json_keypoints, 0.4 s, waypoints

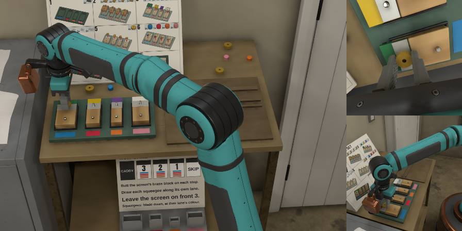R 719 319 52, 0 0 -100, -93 37 0, 24. Camera -591 485 1211, 68 -26 -69, -37 -93 -1
{"arm": {"points": [720.0, 319.1, 172.1, 740.0, 310.9, 52.0, 699.0, 327.3, 52.2]}}

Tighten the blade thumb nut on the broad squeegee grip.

{"arm": {"points": [719.6, 319.1, 170.6, 721.2, 309.2, 50.6, 717.6, 328.9, 50.6]}}
